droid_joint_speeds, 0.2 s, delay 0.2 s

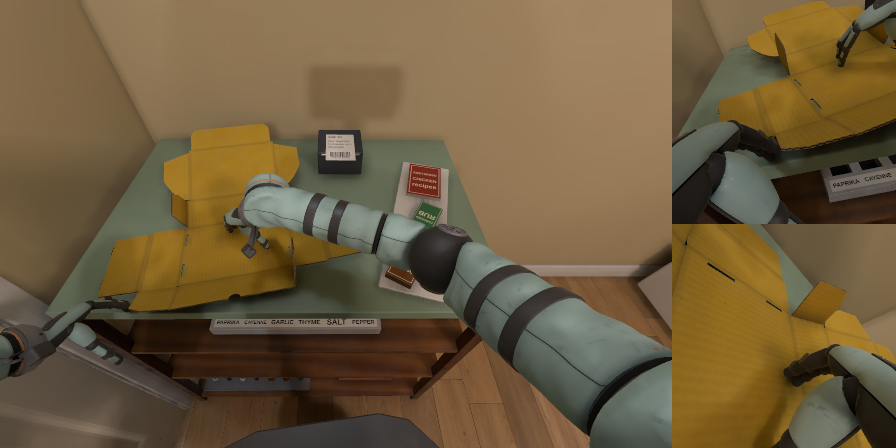R joints 69 6 -60 61 59 -62 27, 549 129 13, 13 -7 -99, 59 81 2, 81, tips 13 -10 102, 18 89 104, 3 90 105. L joints -8 23 23 126 82 -99 51, 355 328 23, 1 -50 -86, -98 -17 9, 81, tips 13 11 103, 16 -89 104, 4 -90 105. Torso joints 272. Base. Camera 118 -10 537, 64 -9 -76, -12 -99 1

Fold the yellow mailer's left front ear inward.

[0.00, 0.00, 0.00, 0.00, 0.00, 0.00, 0.00, 0.11, 0.000, 0.000, 0.000, 0.000, 0.000, 0.000, 0.000, 0.000, 0.000, 0.17, 0.17, -0.16, 0.16, -0.09, -0.18, 0.32, 0.00, 0.000, 0.000, 0.000, 0.000, 0.000, 0.000, 0.000, 0.000, 0.000, 0.000, 0.000, 0.000, 0.00]
